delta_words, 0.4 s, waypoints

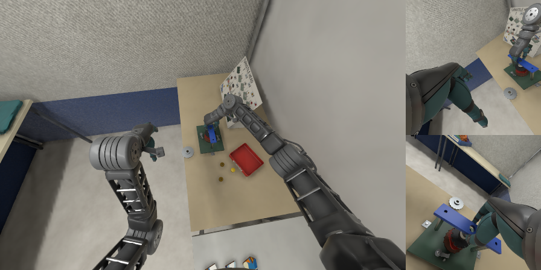R 46 708 409, 0 100 0, -99 0 -17, 17, tips 15 24 124, 15 67 126, 7 44 63, -10 42 56. L -182 468 203, 0 100 0, 15 0 -99, 96, tips 15 12 123, 21 -106 124, 4 -106 125, -13 -107 122. Base. Head -9 63. Camera 848, 0 89 46, 100 0 0

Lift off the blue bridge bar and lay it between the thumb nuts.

R up 3 close 15t502518495i502482494m500501500r500500500 L right 0 B500500500 E500500
